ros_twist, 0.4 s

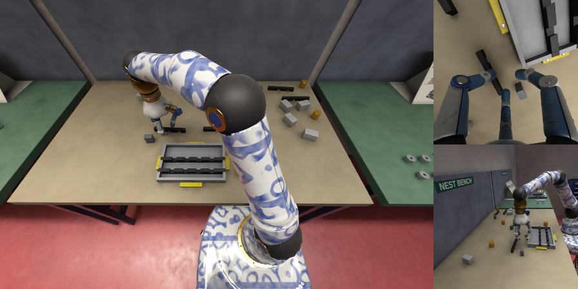R 427 354 938, 1 -2 -100, -60 80 -2, 40, tips 0 -28 147, 24 14 147, -24 14 147. Base. Head 0 55. Camera 12 151 1416, 57 0 -82, 0 -100 0

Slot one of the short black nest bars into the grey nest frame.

twist: {linear: {x: 0.069, y: 0.072, z: -0.014}, angular: {x: 0.02, y: 0.04, z: 1.43}}
gripper: {position: 0.040}
thumb: {thumb_x: 0.000, thumb_y: 0.000, thumb_z: 0.000}
index: {index_x: 0.000, index_y: 0.000, index_z: 0.000}
middle: {middle_x: 0.000, middle_y: 0.000, middle_z: 0.000}
cmd_vel: {linear: {x: 0.000, y: 0.000}, angular: {z: 0.000}}
head: {pan: 0.00, tilt: 0.00}
